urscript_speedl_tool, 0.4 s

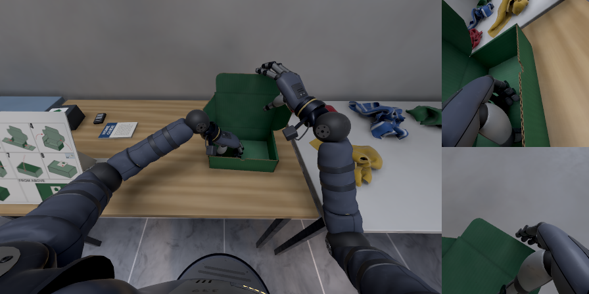R 133 255 463, -44 50 75, -25 -87 43, 96, tips 15 -12 123, 21 106 124, 4 106 125, -13 106 121, -27 102 104. L 34 505 387, 0 100 0, -97 0 -26, 47, tips 15 -16 124, 21 -78 125, 4 -78 125, -13 -78 122, -27 -80 109. Base. Head 8 49. Camera 1302, 0 75 66, 100 0 0

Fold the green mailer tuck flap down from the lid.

speedl(in_tool([0.039, -0.064, -0.029, 0.00, 0.00, 0.00]), a=5) # right
rq_move(0) # right
set_thumb([0.000, 0.000, 0.000]) # right
set_index([0.000, 0.000, 0.000]) # right
set_middle([0.000, 0.000, 0.000]) # right
set_ring([0.000, 0.000, 0.000]) # right
set_little([0.000, 0.000, 0.000]) # right
speedl(in_tool([0.000, 0.000, 0.000, 0.00, 0.00, 0.00]), a=5) # left
rq_move(124) # left
set_thumb([0.000, 0.000, 0.000]) # left
set_index([0.000, 0.000, 0.000]) # left
set_middle([0.000, 0.000, 0.000]) # left
set_ring([0.000, 0.000, 0.000]) # left
set_little([0.000, 0.000, 0.000]) # left
set_base([0.000, 0.000, 0.000])
set_head([0.00, 0.00])
